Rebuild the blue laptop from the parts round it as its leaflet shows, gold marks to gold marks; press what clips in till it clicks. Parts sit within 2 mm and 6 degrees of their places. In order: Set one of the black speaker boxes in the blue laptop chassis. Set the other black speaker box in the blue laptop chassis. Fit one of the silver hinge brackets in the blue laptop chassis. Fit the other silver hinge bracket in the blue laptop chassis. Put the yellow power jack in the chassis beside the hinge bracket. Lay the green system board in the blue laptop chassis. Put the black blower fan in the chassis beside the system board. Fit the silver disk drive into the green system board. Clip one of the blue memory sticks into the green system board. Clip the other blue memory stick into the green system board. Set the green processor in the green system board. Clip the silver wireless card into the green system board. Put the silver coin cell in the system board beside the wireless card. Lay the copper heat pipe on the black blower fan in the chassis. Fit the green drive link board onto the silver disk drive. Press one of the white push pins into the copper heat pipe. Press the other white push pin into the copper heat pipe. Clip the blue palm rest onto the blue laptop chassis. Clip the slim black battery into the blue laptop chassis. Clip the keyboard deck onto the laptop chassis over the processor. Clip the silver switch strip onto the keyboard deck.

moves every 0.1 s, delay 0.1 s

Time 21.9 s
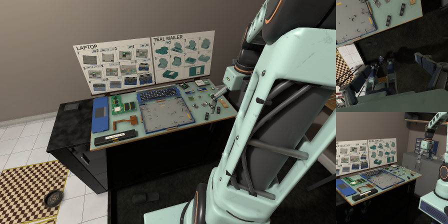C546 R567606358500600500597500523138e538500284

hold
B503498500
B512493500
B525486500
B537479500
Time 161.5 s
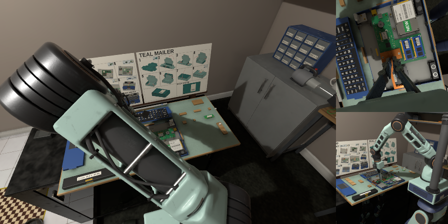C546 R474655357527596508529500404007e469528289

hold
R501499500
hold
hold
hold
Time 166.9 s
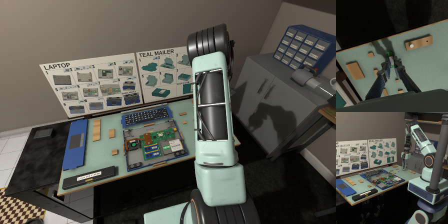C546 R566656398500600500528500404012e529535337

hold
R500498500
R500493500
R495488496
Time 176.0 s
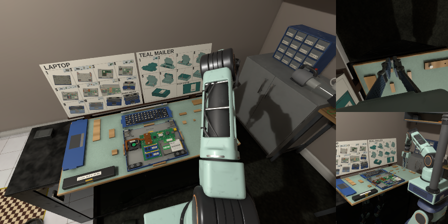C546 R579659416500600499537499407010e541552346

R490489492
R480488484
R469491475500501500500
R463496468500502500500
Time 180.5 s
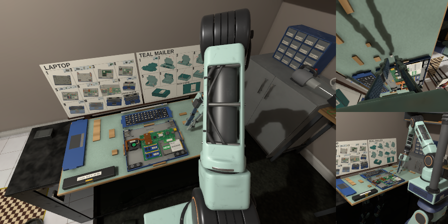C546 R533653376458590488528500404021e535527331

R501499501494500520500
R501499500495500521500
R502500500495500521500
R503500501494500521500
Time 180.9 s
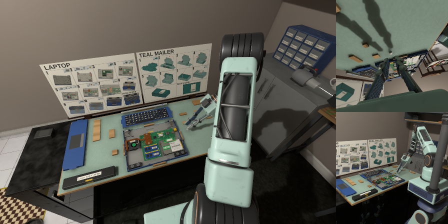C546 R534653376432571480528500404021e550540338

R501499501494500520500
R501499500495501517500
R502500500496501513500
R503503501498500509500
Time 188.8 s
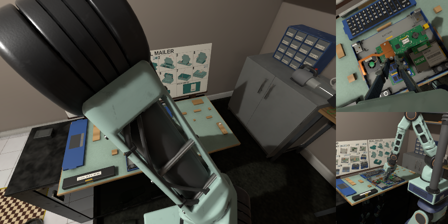C546 R481655348497591541600500508019e486511282

R500490500
R500489500
R500491500499500500480
R500496502493500499500
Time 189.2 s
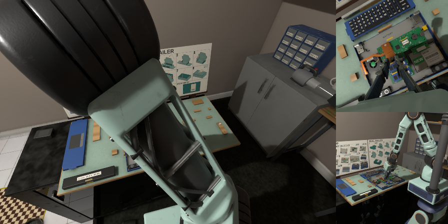C546 R481651348497591541600500508020e489509280

R500500504488500499500
R501501506485500499500
R500500506483500499500
R499500506482500499500
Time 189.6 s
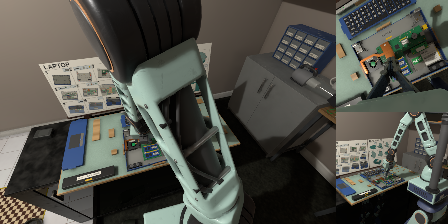C546 R481651350499596527600499508000e499507290

R499501505481500499500
R499502504485500500500
R499503502
R500504500
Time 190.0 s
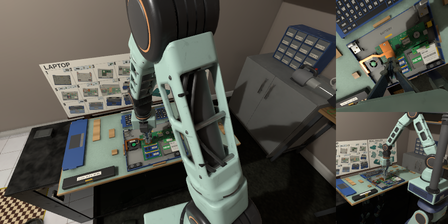C546 R481651352500600501600500508000e506511304

R500505499500500500500
R501505500
R500505500
R500506500
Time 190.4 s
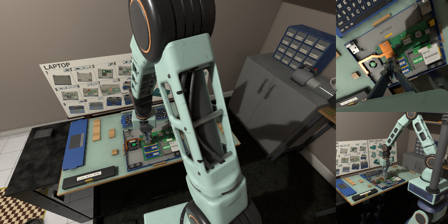C546 R481652352500600500600500508000e506512306

R500508500
R501507500
hold
hold
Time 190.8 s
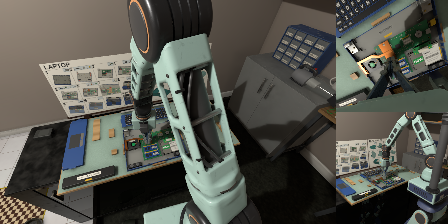C546 R481654352500600500600500508000e505513307

hold
R501498500
R503491501500500500517
R511486504
R523485507500501500500
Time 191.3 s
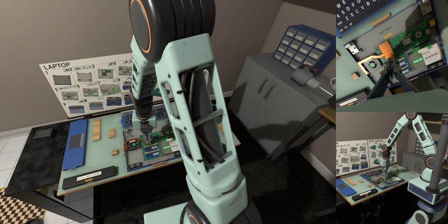C546 R481652352500600500600500508000e506512306

R538490512500502500500
R549495516500503500500
R555498518500504500500
R556499518500504499500
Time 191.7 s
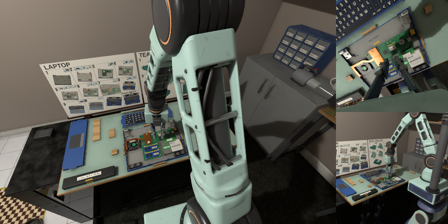C546 R496648357500600500600500505023e514509305

R556500518500504499500e517502509
R557500519500505499500
R557500519500505499500
R557500518500505500500
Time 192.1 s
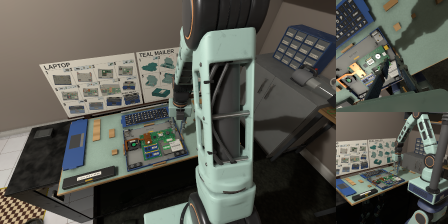C546 R521647365500600500600500499023e523510309

R557500518500504500500
R557500519501504499500
R557501519501505499500
R556500518500505499500
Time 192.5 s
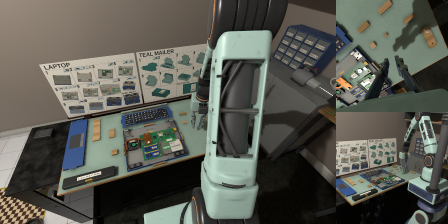C546 R546647373500600500600500492023e533513315

R554500517500504499500
R549501516500503499500
R540503513
R532505510501501500500
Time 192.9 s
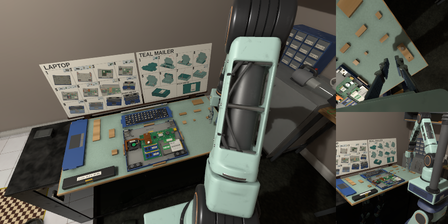C546 R569648380500600499599500486023e543519321

R520507506
R509508503
R502507501
R500504500
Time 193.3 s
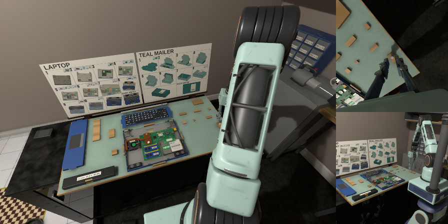C546 R578650383500600500599500485023e549523324

hold
hold
hold
hold
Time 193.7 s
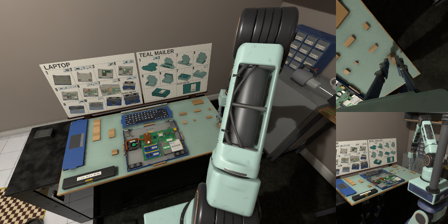C546 R578651383500600500599500485023e549523325

hold
R500504501
R500508501500501499500
R500510500
R500510500
R500507500
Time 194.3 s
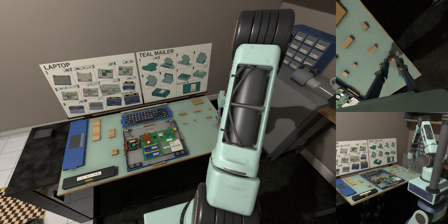C546 R578654384501600500599499484023e549525326

R500504500
R500502500
hold
hold
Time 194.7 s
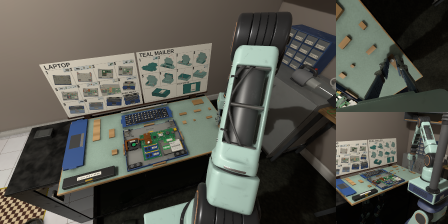C546 R578656384501600500599499484023e549526327

R500500500
hold
hold
R500500500500500500477
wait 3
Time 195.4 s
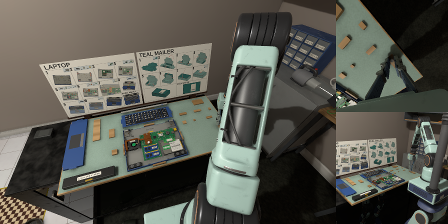C546 R578656384501600500599499484011e549526327

hold
hold
R500498500
R500494500
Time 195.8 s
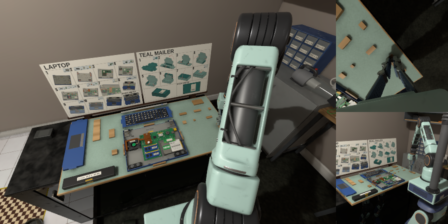C546 R578656384501600500599499484010e549526327

R494488499
R484483497
R470484494
R456489492
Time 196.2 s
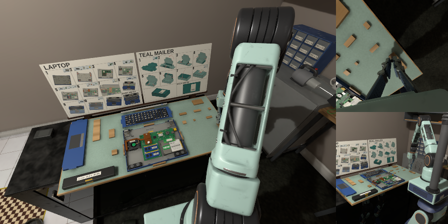C546 R575652383501600500599499484010e547522324

R446495491
R441498490
R440500489
R441500489
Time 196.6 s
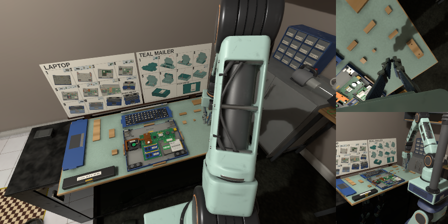C546 R553649379501600500599499484010e535517319

R440500490
R441500490
R441500490
R441500489
